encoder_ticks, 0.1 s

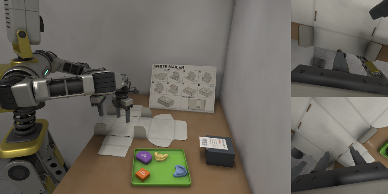R joints 94 7 -110 83 97 -71 42, 437 22 89, 0 1 -100, 54 -84 -1, 64. L joints 54 45 -73 128 61 -96 56, 326 136 67, 6 -2 -100, -37 -93 0, 0. Torso joints 468. Base. Camera 336 -946 641, 21 89 -41, 97 -23 -1
3122,2123,798,2997,3154,1239,2526,64,2665,2555,1216,3507,2746,959,2687,0,468,0,0,2048

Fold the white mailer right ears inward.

3098,2138,815,2920,3149,1219,2220,91,2632,2513,1178,3551,2668,950,2765,0,469,0,0,2048
